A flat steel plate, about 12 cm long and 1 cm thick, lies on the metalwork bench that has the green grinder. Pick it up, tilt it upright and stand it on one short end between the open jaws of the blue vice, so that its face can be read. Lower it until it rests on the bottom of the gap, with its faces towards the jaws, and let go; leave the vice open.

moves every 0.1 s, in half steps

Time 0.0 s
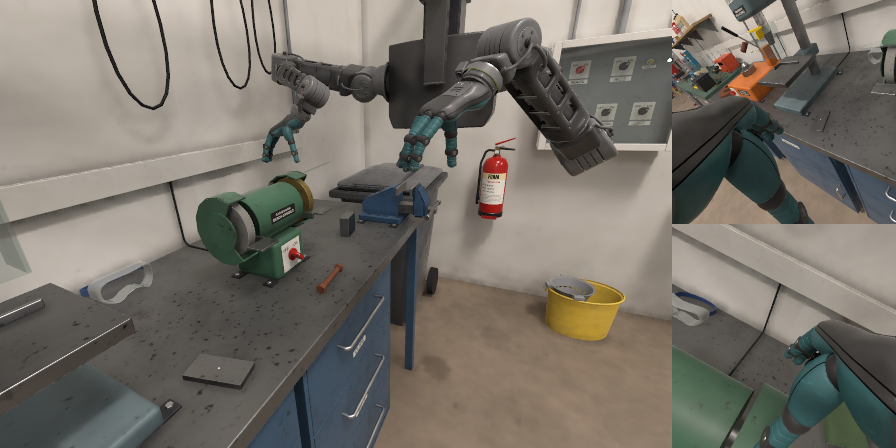C520 R456537505491598481409500541096t515488623i521606624m504606625r487607622e455465585 L540525394484599505587512548096t515512623i521394624m504394625r487393622e638530434

hold
Lm500502500
Li498500500m500519499r500511501
Li496500500m500544485r500542494
Li495500500m502554462r502563467
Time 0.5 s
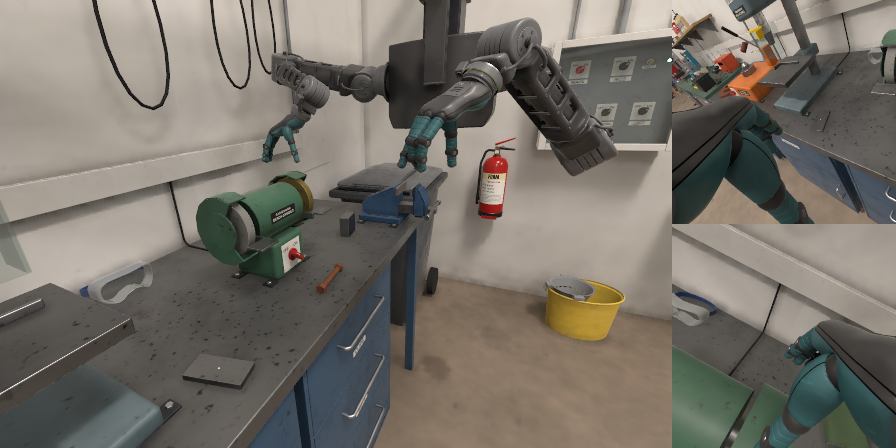C520 R456537505491598481409500541096t515488623i521606624m504606625r487607622e455465585 L540525394484599505587512548085t515512623i518395624m504429617r487424619e638530434

Lm502540457r503550448
Li498500500m502516470r502522457
Lr501502478
Lm500501494r500500492
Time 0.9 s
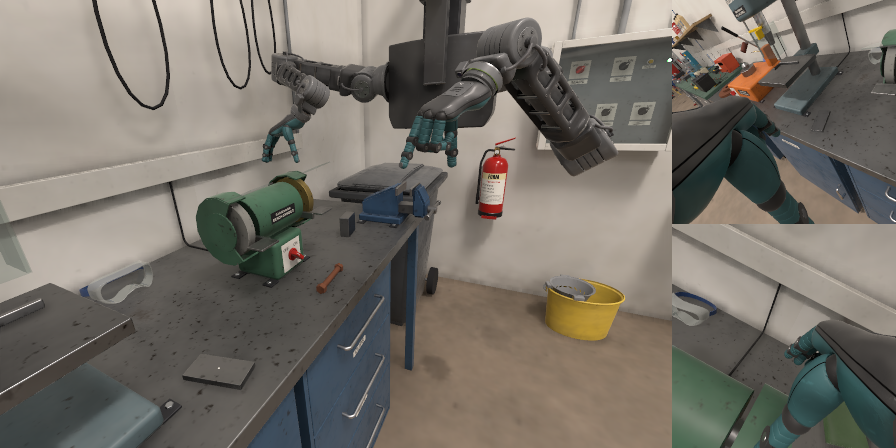C520 R456537505491598481409500541096t515488623i521606624m504606625r487607622e455465585 L540525394484599505587512548072t515512623i515395624m506456578r490460569e638530434

Lm500500496r500499496
Lm500500497r500500498 B503500498
B512500491
B525500482
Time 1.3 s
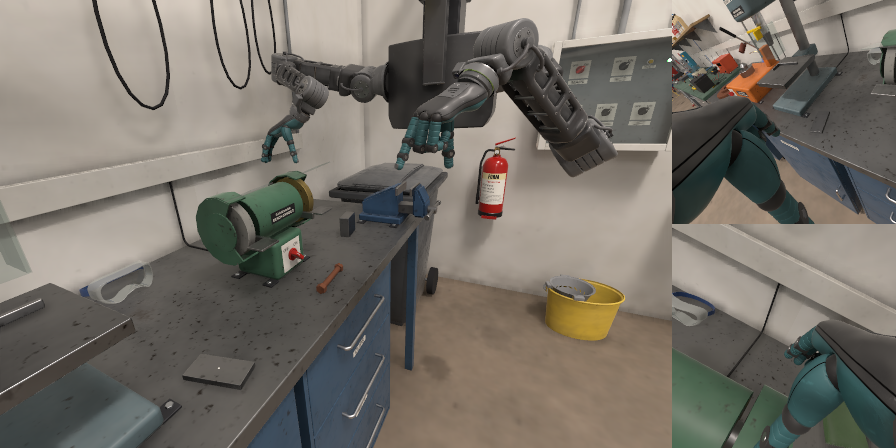C520 R454537505491598481410500543096t515488623i521606624m504606625r487607622e454465585 L537526393484599505587511547072t515512623i515395624m506456575r490460566e636530432

B538500473
B549501466
B558503459
B564505455
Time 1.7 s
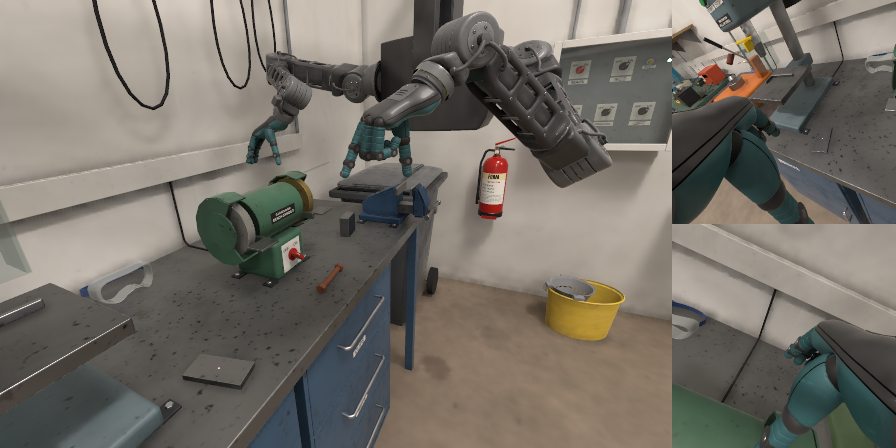C520 R441537500489598482414500552096t515488623i521606624m504606625r487607622e450465581 L512525380485599507592512538072t515512623i515394624m506456575r490460566e617530412

B567507452
B567509452
B564511453
B559513457
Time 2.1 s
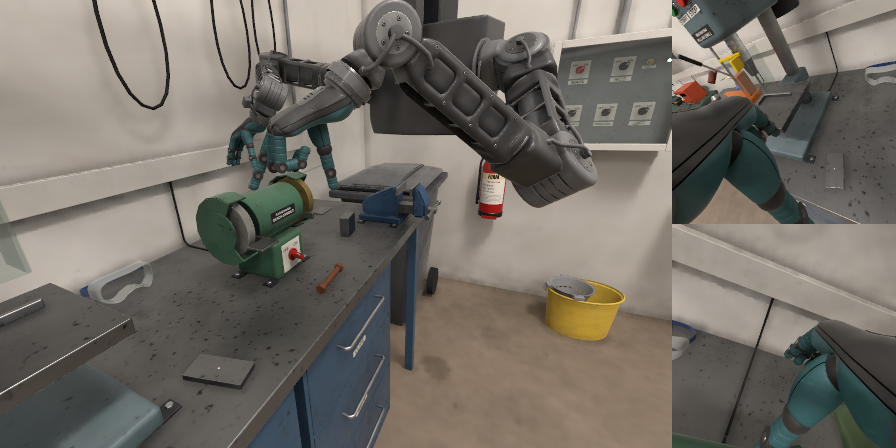C520 R426537494486598484422500563096t515488623i521606624m504606625r487607622e447465574 L480525366486599509596512525072t515512623i515394624m506456575r490460566e588530383

B552513462
B542511469
B531509476
B519507485
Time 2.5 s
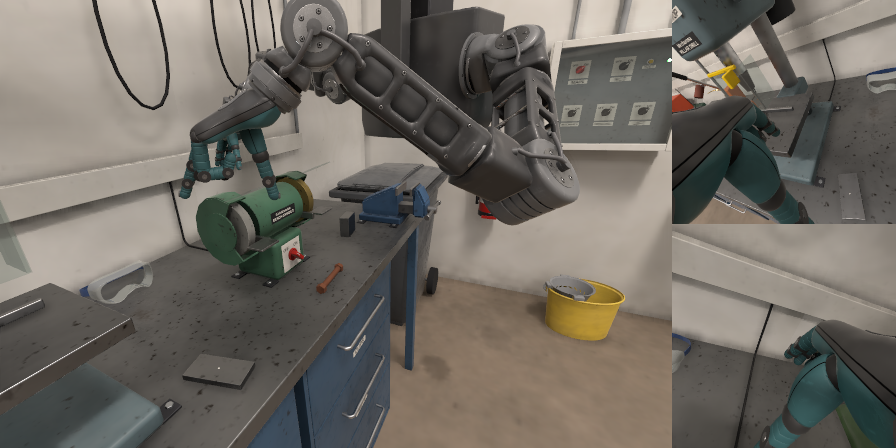C520 R419537491485598485428500569096t515488623i521606624m504606625r487607622e445465568 L462525359487599510598511517072t515512623i515394624m506456575r490460566e568530365

hold
hold
hold
hold
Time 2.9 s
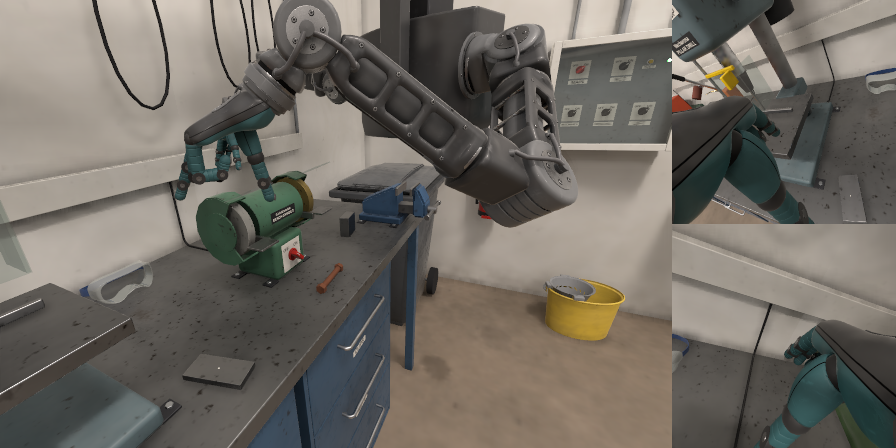C520 R419537491485598485428500570096t515488623i521606624m504606625r487607622e445465567 L461525358487599510598512516072t515512623i515394624m506456575r490460566e567530363

hold
hold
L500504500t500499500i500501500
L502518500504494499500t500488501i500511501
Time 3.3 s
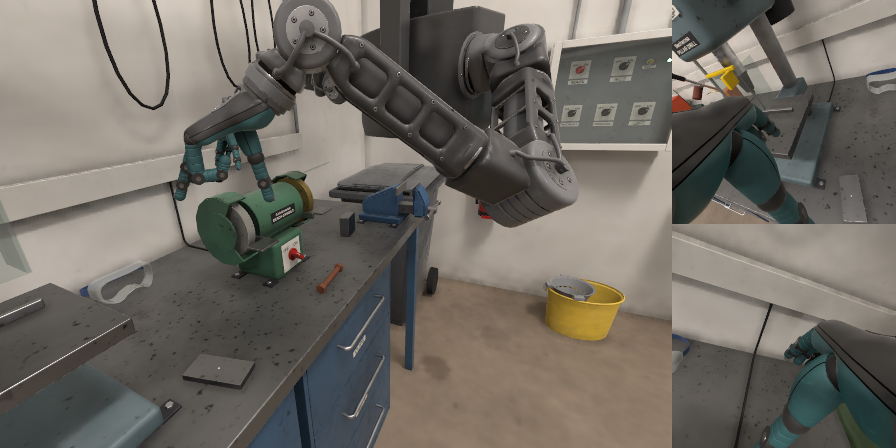C520 R419537491485598485428500570096t515488623i521606624m504606625r487607622e445465567 L461526358487599510598512517070t515511623i515396624m506456575r490460566e567530363

L506536499508488500500t500491501i500509501
L508554498513478502500t500493501i500508501
L509562496516472501500t500495501i500506501
L507566496519470502500t500486501i500514501m500500497r500500498
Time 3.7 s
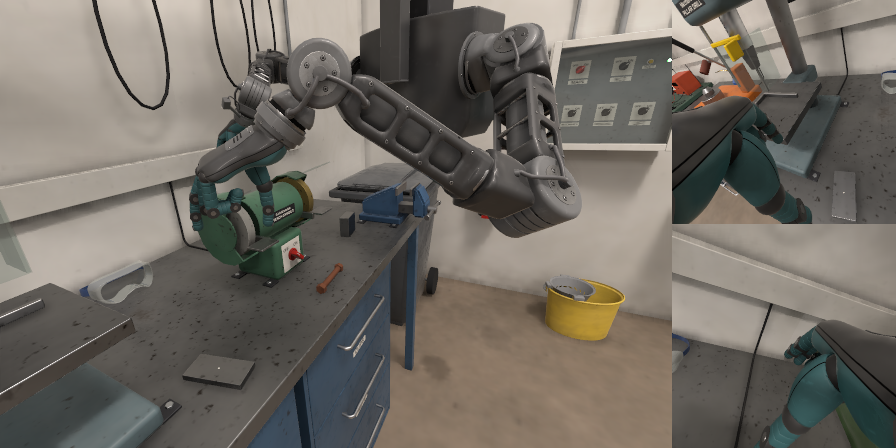C520 R419537491485598485428500570096t515488623i521606624m504606625r487607622e445465567 L462537358484597518594510533053t515500625i515408626m506456575r490460566e571536366

L509566496519468502500t500496500i500504500m500500499r500499500
L510568498517468505500t500488500i500511500m500500498r500500498
L510568498518468507500t500506499i500493499m500500501r500500501
L510568498518468507500
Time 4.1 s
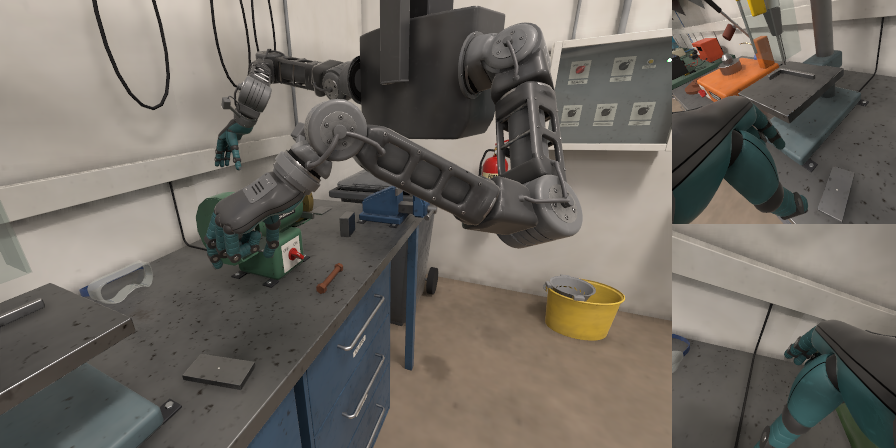C520 R419537491485598485428500570096t515488623i521606624m504606625r487607622e445465567 L464551358475593526583507555044t515494625i515413626m506456573r490460565e578544372

L510566498518468507500
L510566498516468509500m500500501r500500501
L510568500516468509500
L509568502514470509500
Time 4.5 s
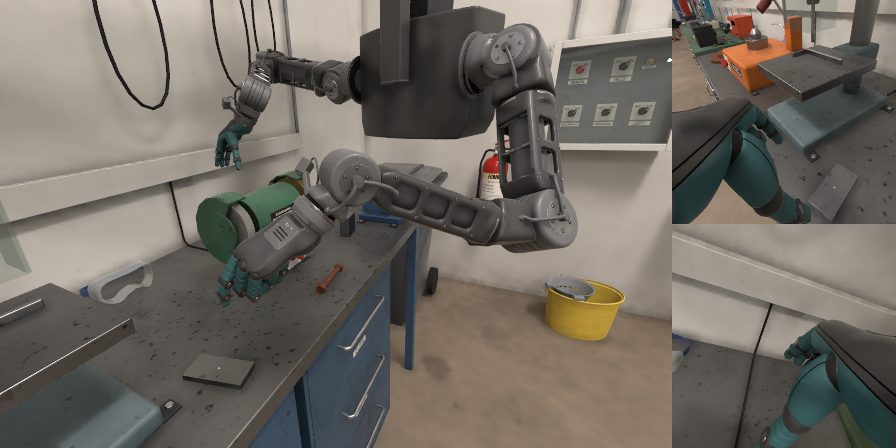C520 R419537491485598485428500570096t515488623i521606624m504606625r487607622e445465567 L466564358463588530568504573052t515499624i515408625m506456574r490460566e584552381

L506568501515468511500
L506568501515468511500
L505570505513468514500
L503568505513468514500
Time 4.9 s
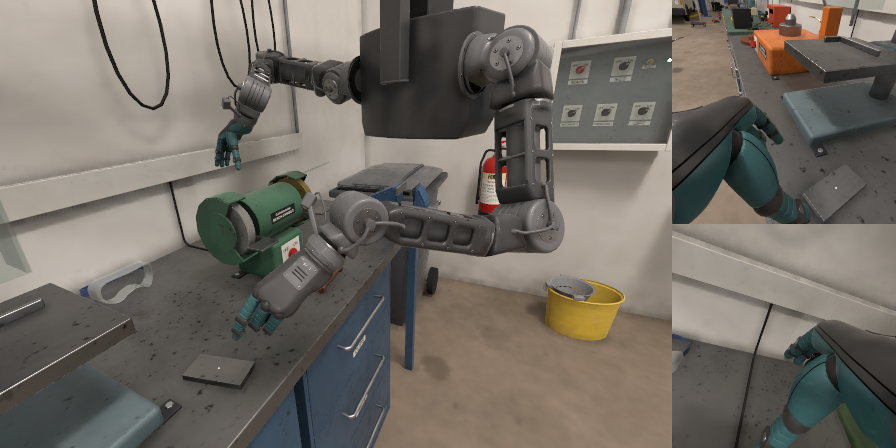C520 R419537491485598485428500570096t515488623i521606624m504606625r487607622e445465567 L466578358449581528550501587052t515499624i515408625m506456574r490460566e587558393

L504568507511468514500
L500568508511468514500e505522566
L496568511509470515500e506514550
L490566512507476513500e505506524
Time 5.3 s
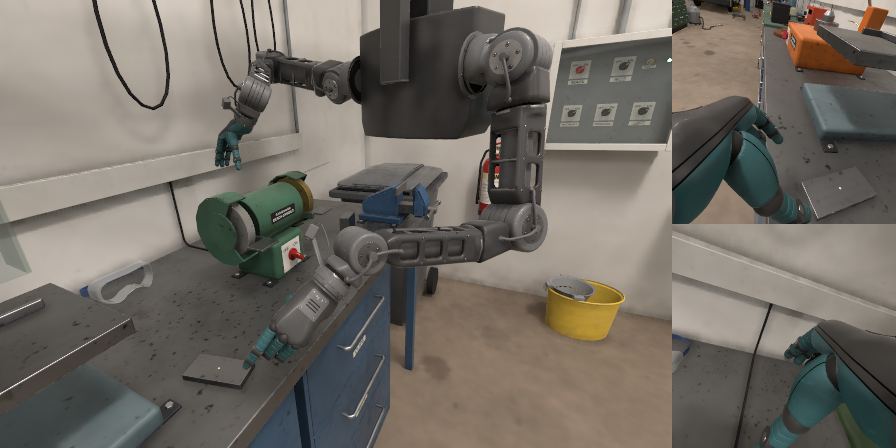C520 R419537491485598485428500570096t515488623i521606624m504606625r487607622e445465567 L465591360435573522530498595052t515499624i515408625m506456574r490460566e589563406

L486560513504484509500e501502506
L486546511503490505500e496498493
L487532509e497496484
L493518505e497496486
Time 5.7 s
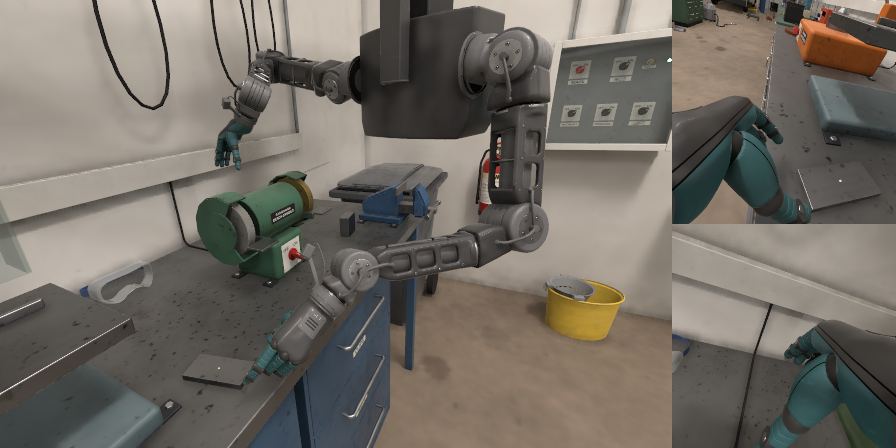C520 R419537491485598485428500570096t515488623i521606624m504606625r487607622e445464567 L462600362431570519524497597052t515499624i515408625m506456574r490460566e588563405

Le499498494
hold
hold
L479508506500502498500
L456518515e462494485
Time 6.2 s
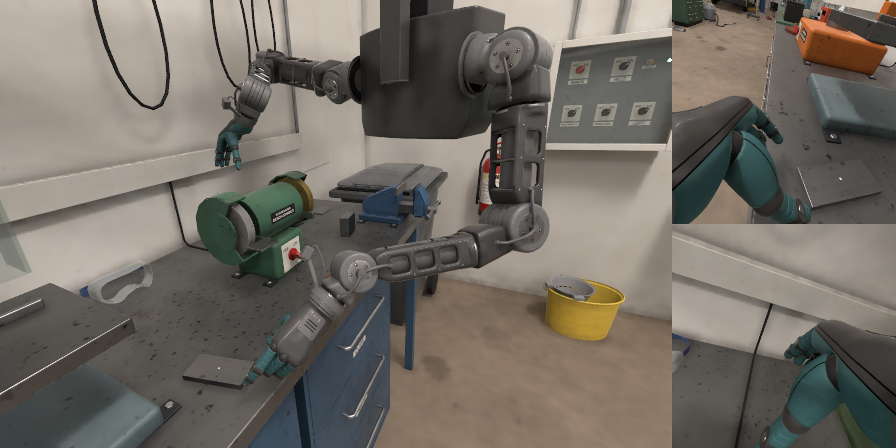C520 R419537491485598485428500570096t515488623i521606624m504606625r487607622e445464567 L461601363432571519524497597052t515499624i515408625m506456574r490460566e587562404

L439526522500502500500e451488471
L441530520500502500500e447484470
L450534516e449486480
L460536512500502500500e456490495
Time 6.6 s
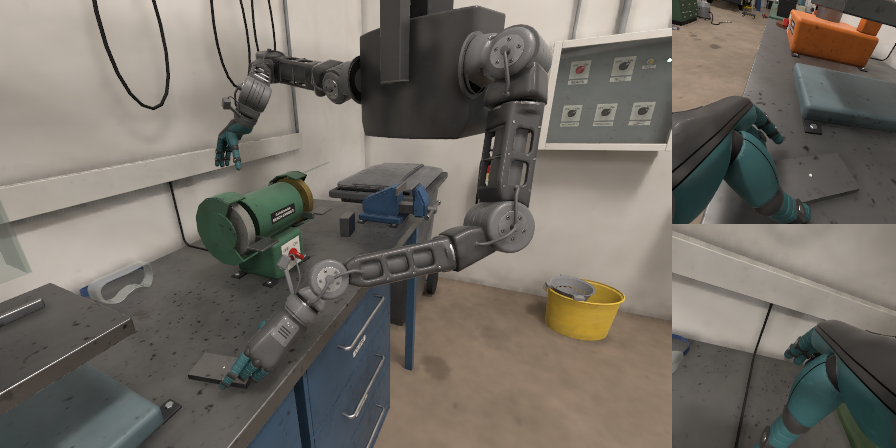C520 R419537491485598485428499570096t515488623i521606624m504606625r487607622e445464567 L449607367432571520526497597052t515499624i515408625m506456574r490460566e576560399

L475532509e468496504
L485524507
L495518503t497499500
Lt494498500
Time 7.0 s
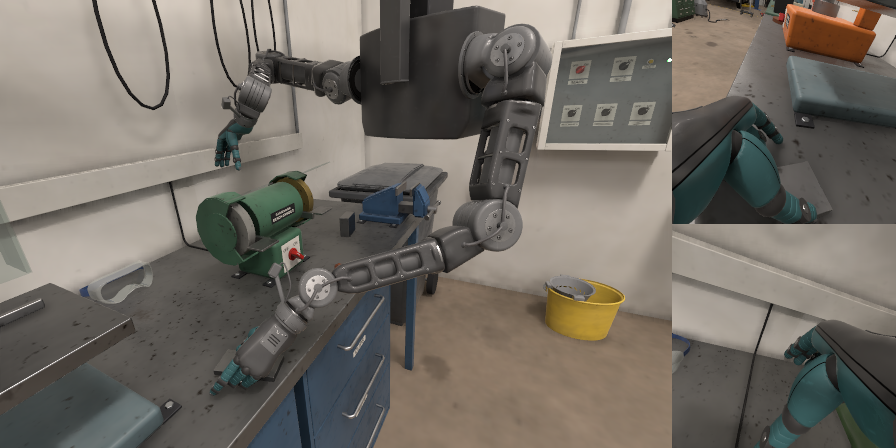C520 R419537491485598485428500570096t515488623i521606624m504606625r487607622e445465567 L445611368432570521527497596054t521501624i515408625m506456574r490460566e572559399

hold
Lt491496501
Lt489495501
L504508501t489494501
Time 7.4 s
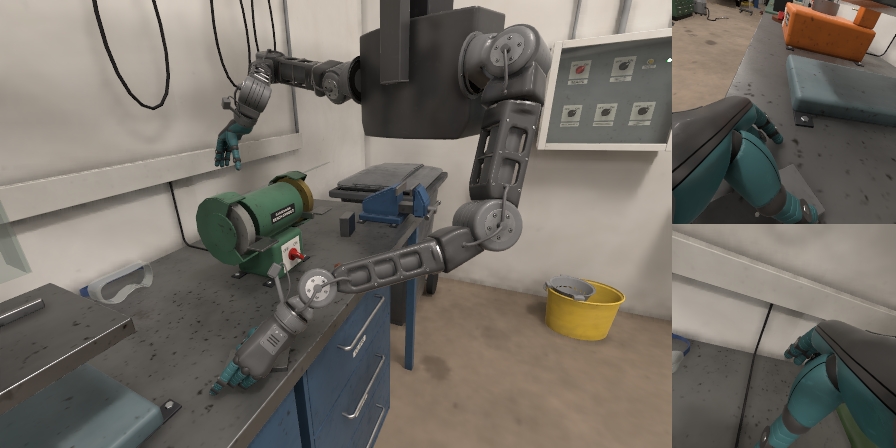C520 R419537491485598485428500570096t515488623i521606624m504606625r487607622e445465567 L445611368432570522527496596056t520503624i515408625m506456574r490460566e572559399

L505498503496498499500t488493500
L511486506496496499500t488492500
L535484511496488499500t489493499e533512520
L558486517496478499500e553516520
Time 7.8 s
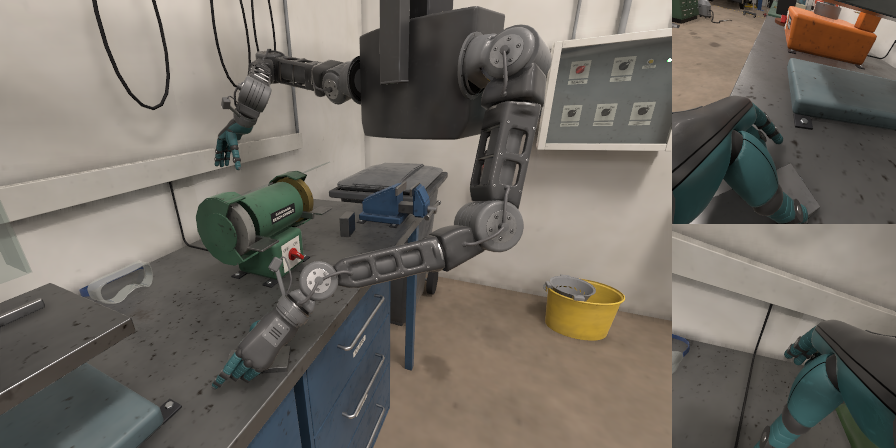C520 R419537491485598485428500570096t515488623i521606624m504606625r487607622e445465567 L447608369432571519523497597051t510498624i515408625m506456574r490460566e575560401

L570496525496474499500e560514514
L567504527498474500500t502500500e555514520
L551518520498480500500t506504501e537510523
L531528514498488500500t507504501e521504512
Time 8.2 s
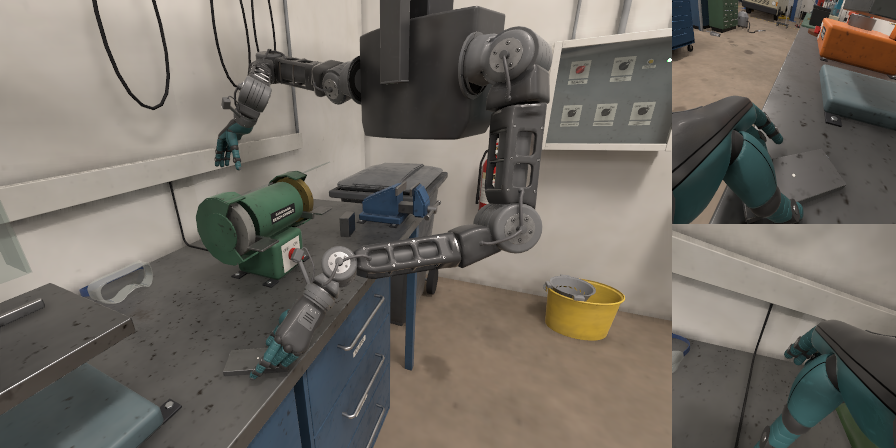C520 R419537491485598485428500570096t515488623i521606624m504606625r487607622e445465567 L460609374430571505506499600049t510496624i515408625m506456574r490460566e585563405

L513528505e505498495
L506526501t502501500e500496488
L503524504
hold
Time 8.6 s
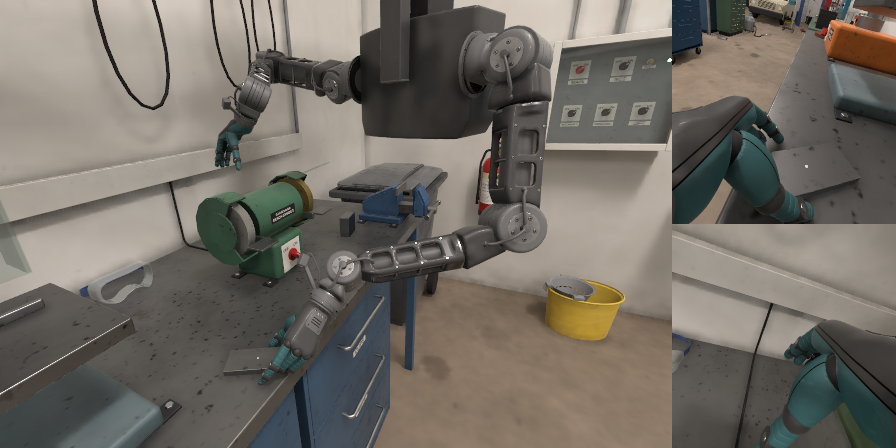C520 R419537491485598485428500570096t515488623i521606624m504606625r487607622e445464567 L462612374429571503504500600053t518499625i517407625m506456574r490460566e587562404

Lt496500500i498500501
Lt495500500
Lt494500499i497500500
L499510504
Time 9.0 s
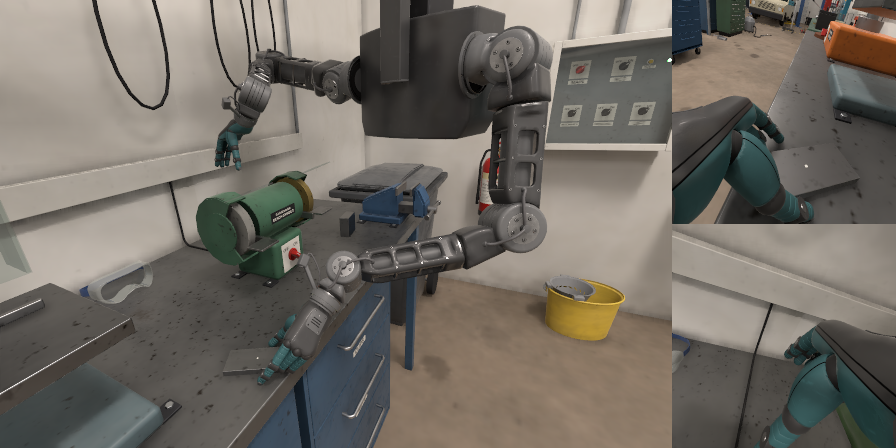C520 R419537491485598485428500570096t515488623i521606624m504606625r487607622e445464567 L462612374429570502504500600053t518499624i517407626m506456574r490460566e587562404

L499504504t496492500i498507500m500500499r500500499
Lt498475500i500524500m500500497r500500497
Lt500459495i502541495
L500506502t502455488i504545488m500500497r500500497
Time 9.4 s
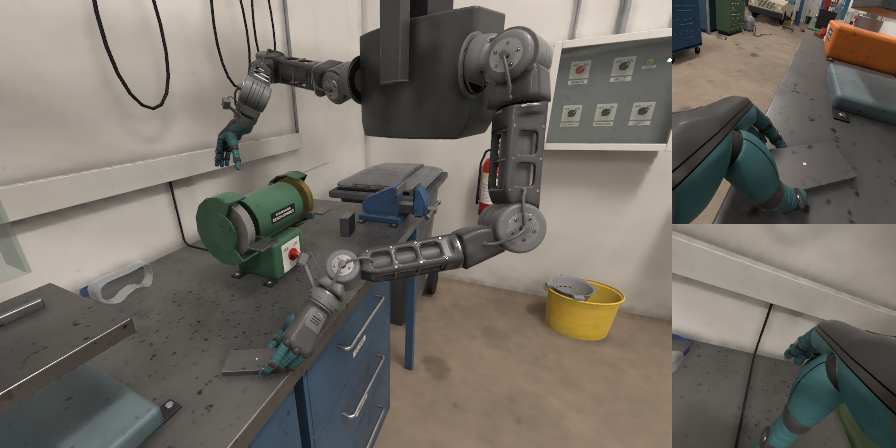C520 R419537491485598485428500570096t515488623i521606624m504606625r487607622e445464567 L462611374429571503504500600032t517486625i517421626m506456572r490460564e587562404

L500506500502500498500i503538488m500500497r500500497
Lt502455484i503544483m500500497r500500497
Lm500500497r500500497
Lm500500497r500499497
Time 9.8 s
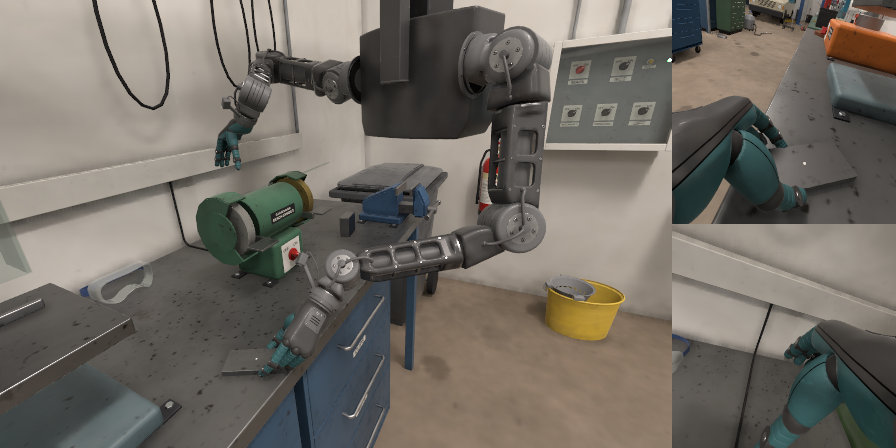C520 R419537491485598485428500570096t515488623i521606624m504606625r487607622e445464567 L462612374430571503504499600031t517485625i517421626m506456568r490459560e586562404

hold
L502504500i503544484m500500497r500499497
L502496500
L502484498i503545483m500500497r500499498
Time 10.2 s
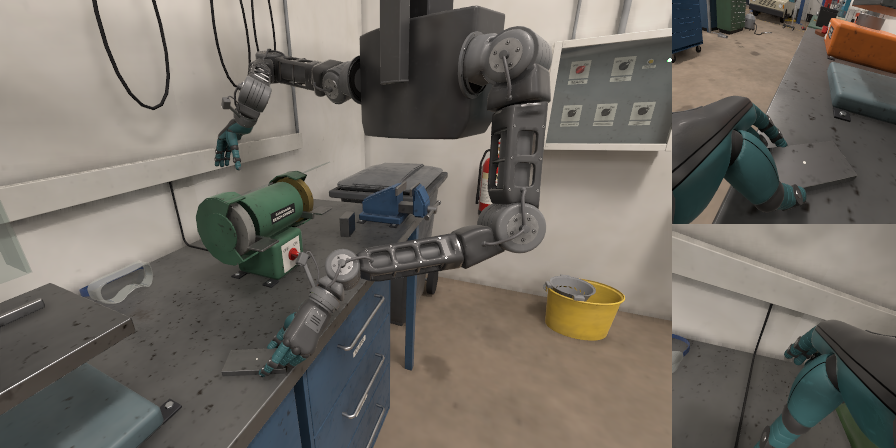C520 R419537491485598485428500570096t515488623i521606624m504606625r487607622e445464567 L462611374430571503504499600031t516484625i518420626m506456564r490458556e586562404

L500464498500502500500
L496440499500504500500
L496412499500510500500e514490467
L495390497498516502500t509458485m500499500r500499500e516484450
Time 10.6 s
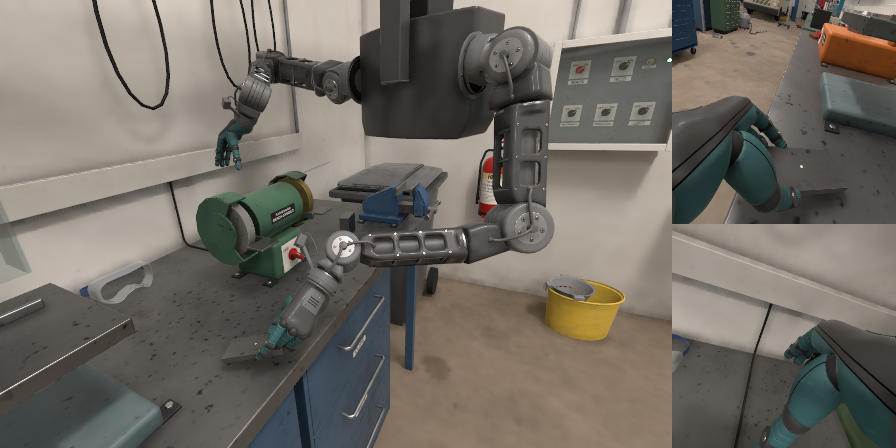C520 R419537491485598485428500570096t515488623i521606624m504606625r487607622e445465567 L462598375431572507508499600031t512483624i517420626m506456563r490457556e588561401

L495386495496524499500e512476438
L494396499493530493500e505472434
L492412500488534490500e501468433
L492428500486536491500e500466437
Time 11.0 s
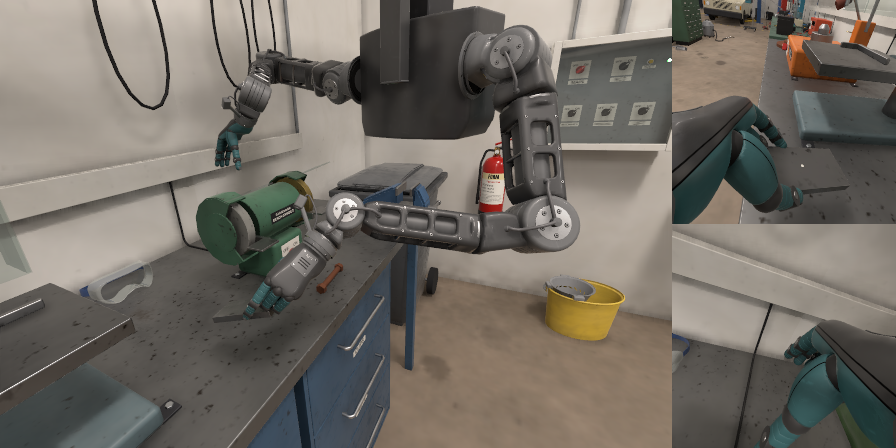C520 R419537491485598485428500570096t515488623i521606624m504606625r487607622e445465567 L461579375437576516529504596031t514483624i517420626m506455563r490457556e590556388

L494440499484536493500t509457484e500464441
L494444499483536495500
L496450499483536495500
L494452499485536497500
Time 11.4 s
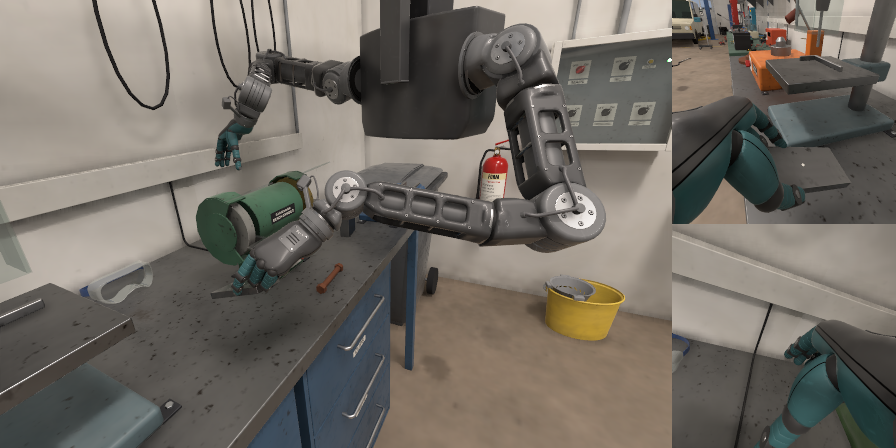C520 R419537491485598485428500570096t515488623i521606624m504606625r487607622e445465567 L461569375446582521553513584031t516483625i517419626m506455563r490457556e590549376

L494456499485536499500
L494458499485536499500
L496462499486536501500
L496462499486536501500
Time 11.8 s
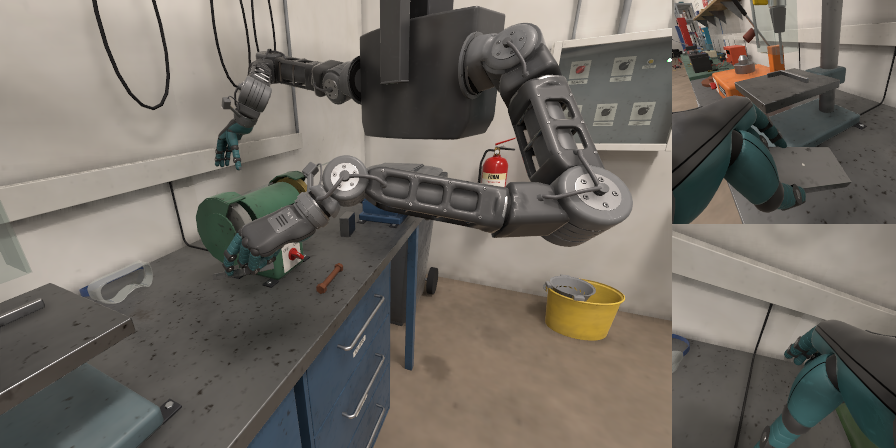C520 R419537491485598485428500570096t515488623i521606624m504606625r487607622e445465567 L460562375453585526573520566031t517483625i517420626m506455563r490457556e590540367

L496466499486538503500e502450457
L494466499486538503500e500448459
L495470497487536505500e499450464
L494470499489536504500
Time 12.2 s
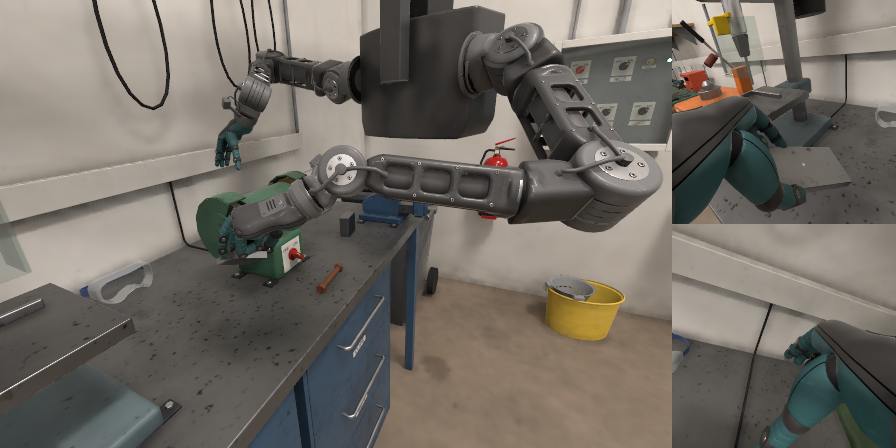C520 R419537491485598485428500570096t515488623i521606624m504606625r487607622e445464567 L459556376459587528587527541031t517483625i517420626m506455563r490457556e590531359

L496474499487536505500
L494472501485536507500
L497474505485536507500
L498476509485536509500
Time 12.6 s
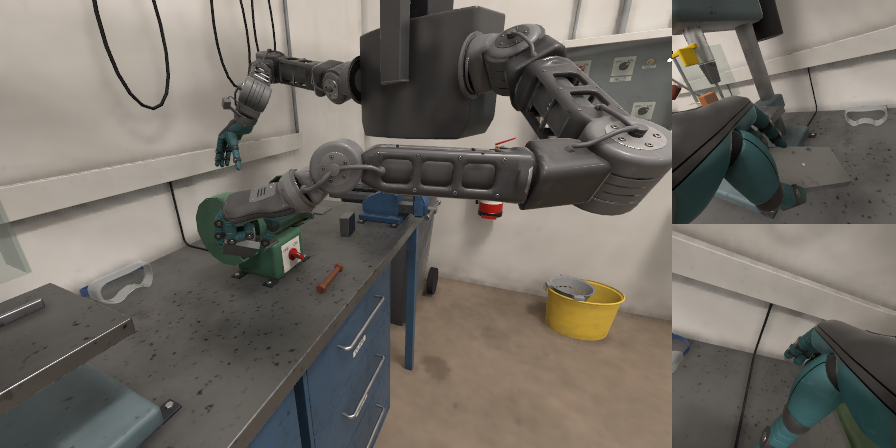C520 R419537491485598485428500570096t515488623i521606624m504606625r487607622e445465567 L458552376463588529593534514031t517484625i517420626m506455563r490457556e588522354

L500480512484534509500
L502484520484534511500
L505488525486536511500
L507492527486536511500
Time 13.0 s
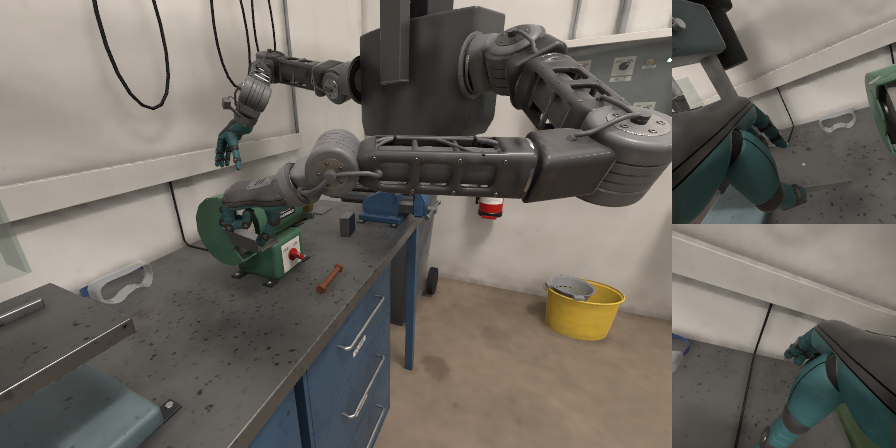C520 R419537491485598485428500570096t515488623i521606624m504606625r487607622e445465567 L459549381464589528590541487031t518484625i517420626m506455563r490457556e587519352

L510494529486536513500
L511496533488536513500
L513498534488536513500
L513496536489534515500
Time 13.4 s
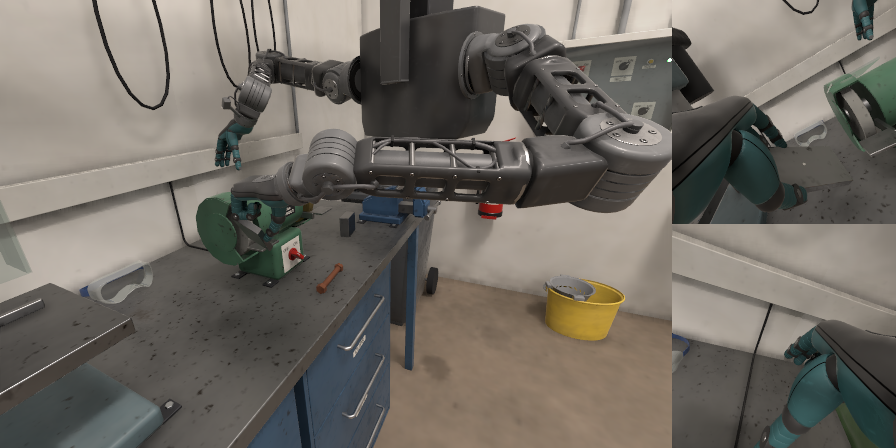C520 R419537491485598485428500570096t515488623i521606624m504606625r487607622e445465567 L461549388463588529580546461031t518484625i517420626m506455563r490457556e586521353

L515496536489534515500
L518498539489536515500
L518498539487536515500
L518498539489534515500
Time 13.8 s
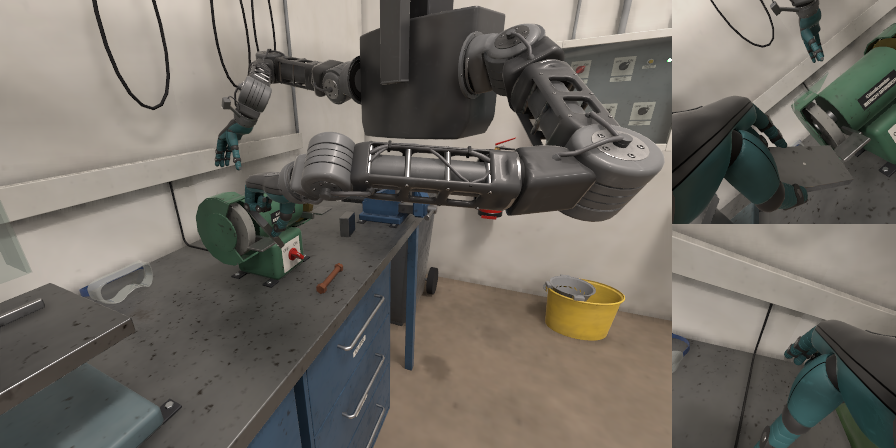C520 R419537491485598485428500570096t515488623i521606624m504606625r487607622e445465567 L465549396461587530562549438031t519484625i517420626m506455563r490457556e585525356

L518496537489534516500
L520498537489534516500e495508505
L522498536489534516500
L522496536489532518500
